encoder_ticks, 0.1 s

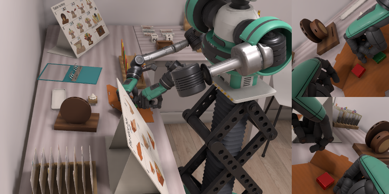R joints -25 39 3 112 82 -47 -38, 335 -215 13, -2 40 -91, 83 52 21, 0, tips 21 44 80, 18 44 123, 6 34 76, -9 33 67, -21 34 61. L joints 77 0 -116 109 29 -83 112, 290 -131 52, 2 -1 -100, -98 22 -2, 17, tips 17 -24 107, 17 -69 108, 6 -43 74, -10 -40 66, -21 -39 59. Torso joints 327. Base. Camera 902 1258 978, -34 -80 -50, -93 36 5
1762,2492,2084,3319,2985,1513,1617,0,21,44,80,18,44,123,6,34,76,-9,33,67,-21,34,61,2928,2048,727,3287,2374,1098,3326,17,17,-24,107,17,-69,108,6,-43,74,-10,-40,66,-21,-39,59,327,0,0,2048

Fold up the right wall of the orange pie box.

1767,2487,2074,3299,2982,1514,1604,0,21,44,80,17,47,124,6,35,76,-9,33,67,-21,34,61,2883,2056,728,3279,2332,1092,3301,17,17,-24,107,16,-69,108,6,-44,74,-10,-40,67,-21,-39,59,326,0,0,2048
